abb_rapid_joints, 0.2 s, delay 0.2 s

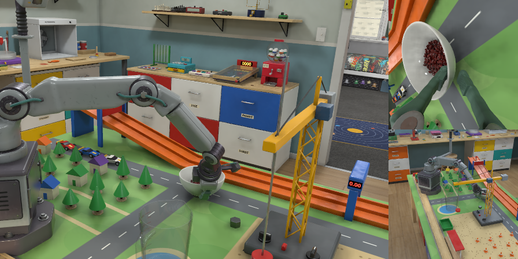R joints 7 79 59 47 52 -30, 546 57 44, 9 57 -82, -15 -80 -58, 18. Camera 230 -928 578, 25 92 -31, 97 -25 5
MoveAbsJ [7.2,79.0,58.6,47.3,51.9,-30.2], vmax, fine, tool0;
g_MoveTo 18.2;

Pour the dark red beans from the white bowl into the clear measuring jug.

MoveAbsJ [7.2,79.1,58.4,47.1,52.0,-30.0], vmax, fine, tool0;
g_MoveTo 0.0;
